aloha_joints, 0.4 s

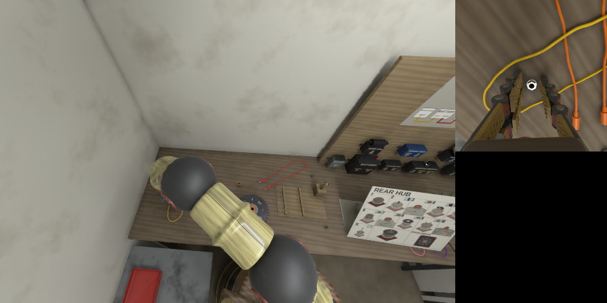R joints -69 39 31 78 0 32 0, 254 582 23, 0 -1 -100, 94 -35 0, 26. Torso joints 293. Base. Camera 42 226 972, 53 19 -82, 35 -94 1
[-1.206, 0.687, 0.535, 1.363, -0.008, 0.562, -0.003, 0.20, 0.293, 0.000, 0.000, 0.000]

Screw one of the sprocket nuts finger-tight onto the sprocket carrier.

[-1.205, 0.687, 0.536, 1.364, -0.009, 0.559, -0.003, 0.00, 0.293, 0.000, 0.000, 0.000]
